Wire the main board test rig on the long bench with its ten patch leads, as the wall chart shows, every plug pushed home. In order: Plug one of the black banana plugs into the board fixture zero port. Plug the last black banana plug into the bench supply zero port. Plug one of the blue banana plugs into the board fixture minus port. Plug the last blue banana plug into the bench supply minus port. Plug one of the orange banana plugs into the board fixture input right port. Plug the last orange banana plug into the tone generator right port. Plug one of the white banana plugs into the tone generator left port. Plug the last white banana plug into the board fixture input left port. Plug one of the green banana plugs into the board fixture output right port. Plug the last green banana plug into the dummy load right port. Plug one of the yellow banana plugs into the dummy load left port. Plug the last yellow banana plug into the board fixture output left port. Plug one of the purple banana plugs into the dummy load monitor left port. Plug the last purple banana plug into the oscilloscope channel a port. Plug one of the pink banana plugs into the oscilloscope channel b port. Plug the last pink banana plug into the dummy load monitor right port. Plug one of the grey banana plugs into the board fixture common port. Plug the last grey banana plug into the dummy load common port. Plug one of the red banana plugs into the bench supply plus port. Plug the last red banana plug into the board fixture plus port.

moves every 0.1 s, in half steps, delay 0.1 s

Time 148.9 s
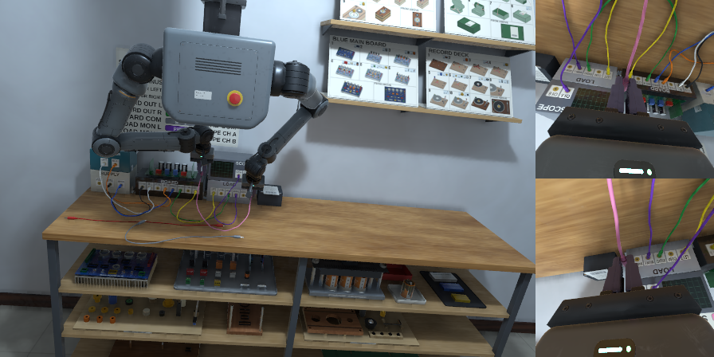C519 R502666663497579562400501495010e556555659 L445643656497591542400500493010e366602596

R506544578e528526476 L494496564502502501500
R488540569e519542472 L493500552
R465534549e502556471 L496506535
R449528534e486554479 L497508523
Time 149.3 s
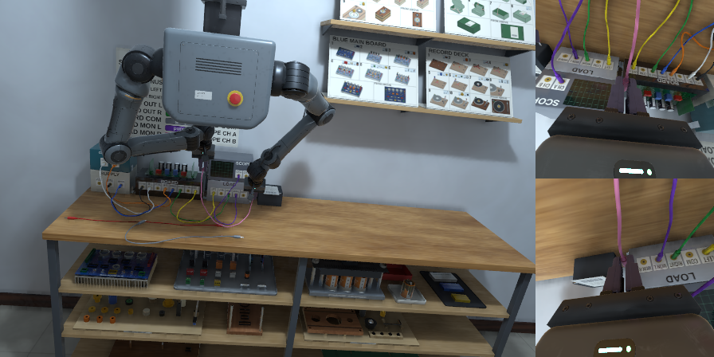C519 R502675679497579561400500494010e563562653 L445643668498591542400500494010e375607592

R451522525e475540491 L497508520
R463514519 L499506514
R483506509
L500502500
